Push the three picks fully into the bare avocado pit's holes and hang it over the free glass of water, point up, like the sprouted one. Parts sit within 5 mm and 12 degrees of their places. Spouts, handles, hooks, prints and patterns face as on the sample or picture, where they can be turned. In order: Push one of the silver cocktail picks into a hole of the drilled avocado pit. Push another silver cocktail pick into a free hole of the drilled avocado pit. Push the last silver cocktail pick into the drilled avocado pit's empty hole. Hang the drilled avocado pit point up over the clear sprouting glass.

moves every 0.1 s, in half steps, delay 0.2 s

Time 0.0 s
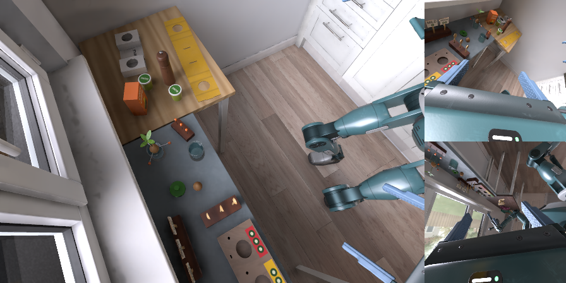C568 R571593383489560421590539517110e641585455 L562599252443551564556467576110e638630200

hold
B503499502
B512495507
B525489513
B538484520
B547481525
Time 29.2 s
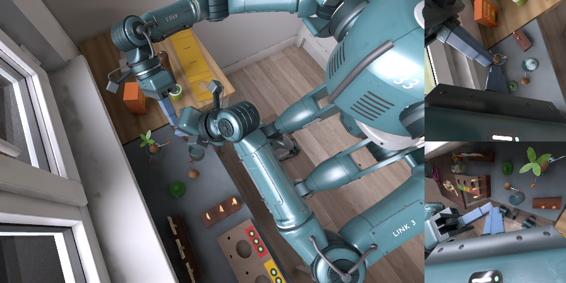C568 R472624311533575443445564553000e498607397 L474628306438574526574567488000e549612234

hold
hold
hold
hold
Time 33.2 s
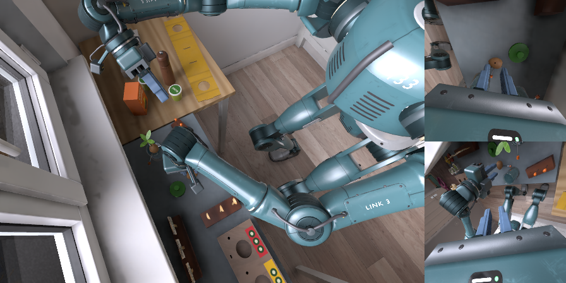C568 R467613323551571452479565573017e496598392 L478663289500600500402500482024e543619253

hold
hold
hold
hold
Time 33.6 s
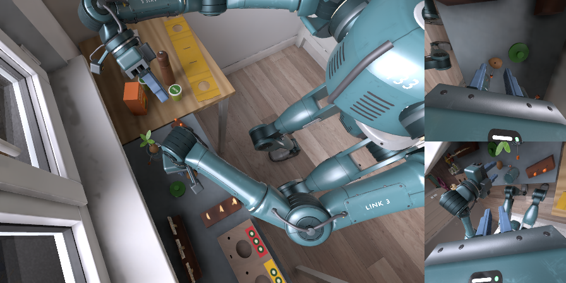C568 R467613323551571452479565573017e496598392 L478663289500600500402500481048e543619253

hold
L498502499
L498510499
L500518500
L502530501500502500500
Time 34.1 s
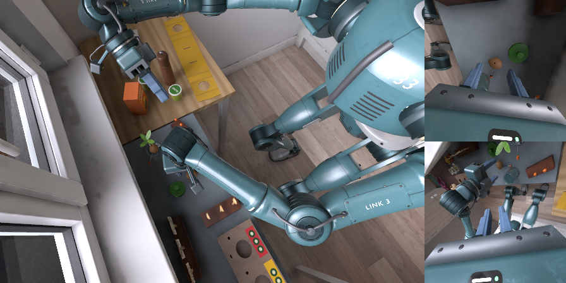C568 R467613323551571452479565573017e496598392 L478664289500600500402500481054e543619253

L500536500
L500538500500502500500
L500532500
L500524500
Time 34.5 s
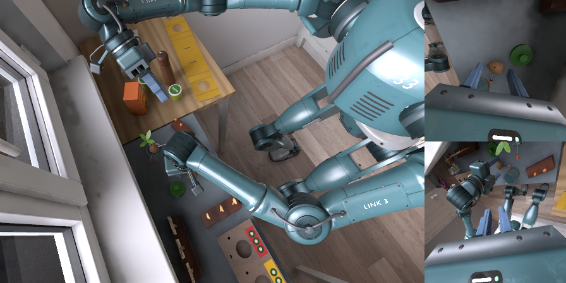C568 R467613323551571452479565573017e496598392 L478671289500600500402500483054e544622253

L500514500
L502508501
hold
hold
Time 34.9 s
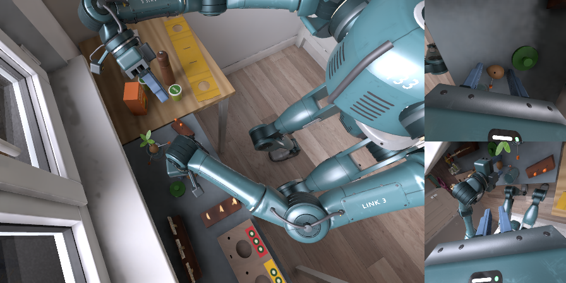C568 R467613323551571452479565573017e496598392 L478675289500600500401500483054e544623254

hold
L498498499500500500460
L498500499500500500460
L500500500500500500460
L502500501500500500460
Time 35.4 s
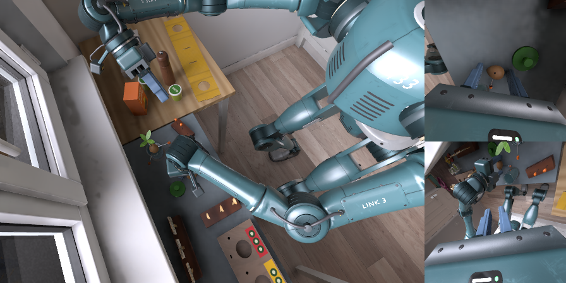C568 R467613323551571452479565573017e496598392 L478675289500600500401500483043e544623254

L500500500500500500464
hold
L500500500
hold
hold
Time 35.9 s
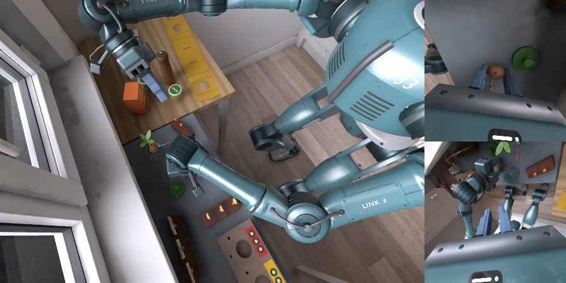C568 R467613323551571452479565573017e496598392 L478675289500600500401500483035e544623254

hold
L499496497
L500488493
L499476487
L498464484502500501500
L498448489505498503500
L501434496511494505500
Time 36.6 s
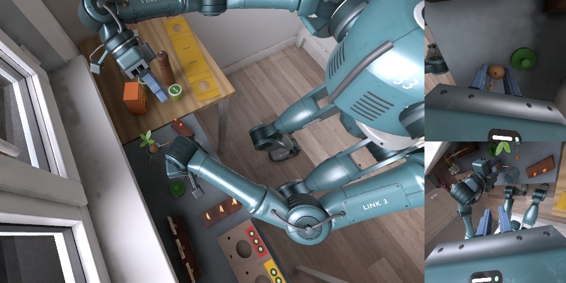C568 R467613323551571452479565573017e496598392 L478671287500600500401500483035e544622252

L505422508524486511500
L508416524538480515500
L510420535547474519500
R501500498 L510430540552472522500e541546467
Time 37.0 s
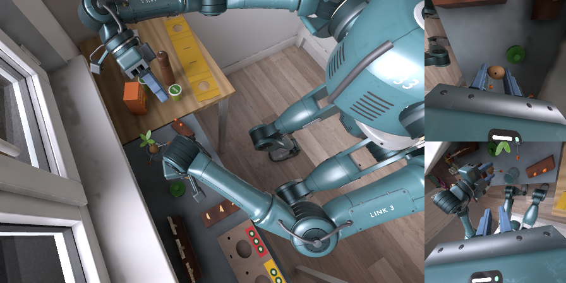C568 R467613323551571451479565573017e496598392 L478656287493599513403496476035e547620244

R502502497 L510442540556470524500e550562475
R507506493499502502500 L509452542556470524500
R514514483496504502500 L507460540556472524500
R520520470493504503500 L507464538551474524500
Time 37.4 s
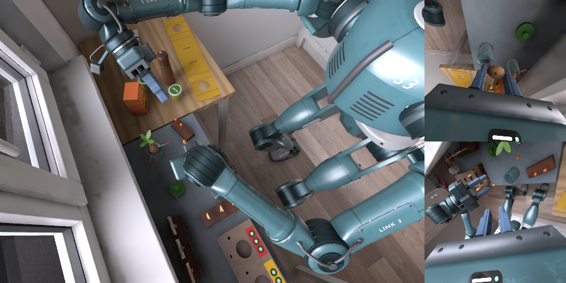C568 R468614322551571451479565573017e496599392 L481642295471584545412494454035e557632238

R525524461492504502500 L507472526538480518500
R528526461492506502500 L505482515524488511500
R522522469493506503500 L502492508511494505500
R514514478496504502500
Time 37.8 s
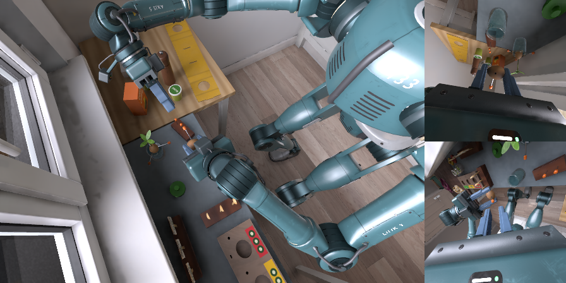C568 R472618315548569447481568571017e497604394 L482635302451561562421499438035e566642239

hold
R502502497
hold
hold
